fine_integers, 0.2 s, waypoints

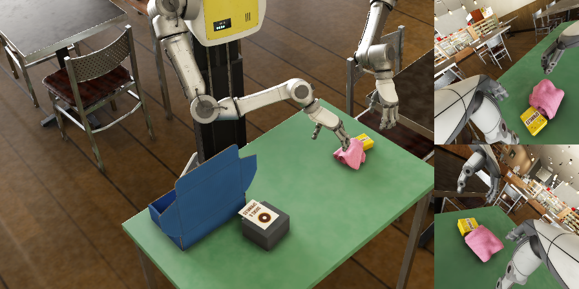R 568 168 110, 6 4 -100, 82 57 7, 104, tips 9 -10 133, 25 108 136, 7 113 136, -11 114 132. L 568 366 130, -6 -16 -98, -99 10 4, 80, tips 11 -3 134, 25 -99 136, 7 -99 136, -11 -99 132. Base. Camera 1817 -717 1536, -68 25 -69, 40 91 -8
56850,16783,11026,14447,27516,942,10370,878,-985,13310,2479,10839,13607,676,11270,13566,-1143,11367,13177,56773,36611,12969,20043,-22096,1230,7952,1076,-295,13418,2481,-9871,13562,655,-9862,13574,-1106,-9932,13162,0,0,0

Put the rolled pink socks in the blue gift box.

57949,20563,10997,14548,27248,1204,10355,874,-969,13332,2505,11244,13459,672,11213,13561,-1138,11376,13176,56079,37197,12827,19724,-22622,1691,7951,1058,-307,13418,2479,-9885,13561,654,-9874,13576,-1104,-9944,13163,1,-2,-2
